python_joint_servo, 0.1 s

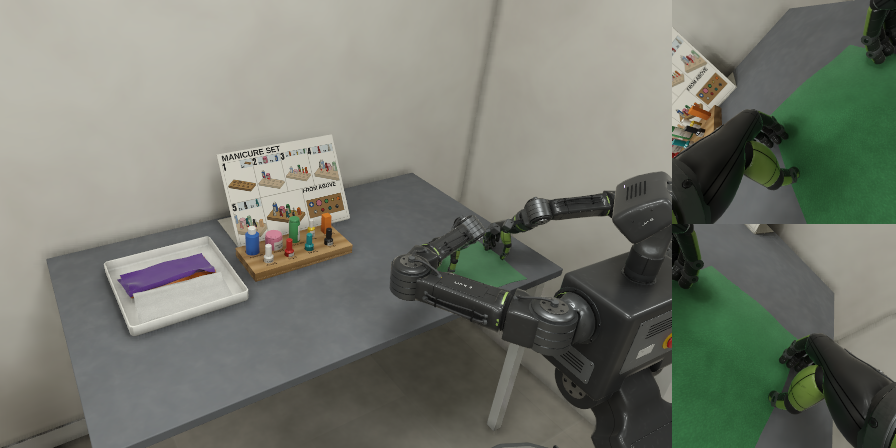R joints 96 41 -100 108 57 -68 72, 531 -129 24, 0 0 -100, 100 8 0, 46, tips 15 16 124, 21 77 126, 4 78 126, -13 78 122, -27 80 109. L joints 87 33 -88 105 53 -77 71, 529 81 25, -1 0 -100, -100 8 1, 46, tips 15 -16 125, 21 -77 125, 4 -77 125, -13 -78 121, -27 -79 109. Torso joints 276. Base. Camera -488 1033 967, 75 -42 -51, -46 -89 5
right.servo_j([1.675, 0.709, -1.747, 1.884, 0.999, -1.184, 1.250])
right.gripper.move(0.046)
right.move_thumb(0.015, 0.016, 0.124)
right.move_index(0.021, 0.077, 0.126)
right.move_middle(0.004, 0.078, 0.126)
right.move_ring(-0.013, 0.078, 0.122)
right.move_little(-0.027, 0.080, 0.109)
left.servo_j([1.517, 0.581, -1.544, 1.841, 0.923, -1.347, 1.240])
left.gripper.move(0.046)
left.move_thumb(0.015, -0.016, 0.125)
left.move_index(0.021, -0.077, 0.125)
left.move_middle(0.004, -0.077, 0.125)
left.move_ring(-0.013, -0.078, 0.121)
left.move_little(-0.027, -0.079, 0.109)
torso.move(0.276)
base.move(0.000, 0.000, 0.000)

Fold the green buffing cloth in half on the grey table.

right.servo_j([1.683, 0.705, -1.774, 1.884, 0.991, -1.167, 1.267])
right.move_little(-0.028, 0.080, 0.109)
left.servo_j([1.513, 0.582, -1.555, 1.842, 0.913, -1.337, 1.248])
left.move_thumb(0.015, -0.016, 0.124)
left.move_index(0.021, -0.078, 0.125)
left.move_middle(0.004, -0.078, 0.125)
left.move_ring(-0.013, -0.077, 0.121)
left.move_little(-0.027, -0.079, 0.110)
